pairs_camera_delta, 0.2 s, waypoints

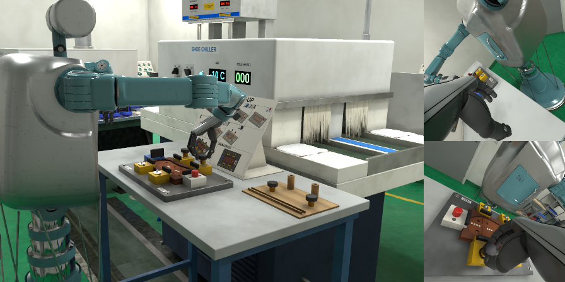R -30 48 1374, 0 97 22, -100 2 -8, 23, tips 14 28 124, 24 67 125, 6 66 124. L -433 -90 1656, -1 97 22, -40 -21 89, 64, tips 15 -7 124, 21 -87 126, 4 -86 125. Base. Camera 442, 1 -97 -23

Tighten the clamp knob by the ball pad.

R: position x=+0 y=+0 z=-1 rotation rx=+0.3 ry=+30.1 rz=+7.5 grip=-15 thumb thumb_x=+3 thumb_y=+18 thumb_z=-5 index index_x=-2 index_y=-11 index_z=-3 middle middle_x=+0 middle_y=-9 middle_z=-3 | L: position x=+0 y=+0 z=+0 grip=+1 thumb thumb_x=+0 thumb_y=+0 thumb_z=+0 index index_x=+0 index_y=+0 index_z=+0 middle middle_x=+0 middle_y=+0 middle_z=+0 | base forward=+0 left=+0 turn_left=+0.0
